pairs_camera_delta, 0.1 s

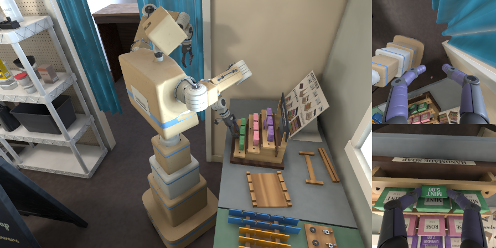R 309 53 1354, 55 71 45, 22 -64 74, 50, tips 0 -33 146, 0 33 147. L 12 -417 1567, 5 75 65, 59 -55 59, 34, tips 0 26 146, 0 -25 147. Base. Camera 1813, -8 -77 -64

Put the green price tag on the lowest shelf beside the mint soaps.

R: position x=+0 y=+1 z=+1 grip=-15 thumb thumb_x=+0 thumb_y=+12 thumb_z=-2 index index_x=+0 index_y=-18 index_z=-4 | L: position x=+0 y=+0 z=+0 rotation rx=+0.0 ry=+0.0 rz=+0.0 | base forward=+0 left=+0 turn_left=+0.0
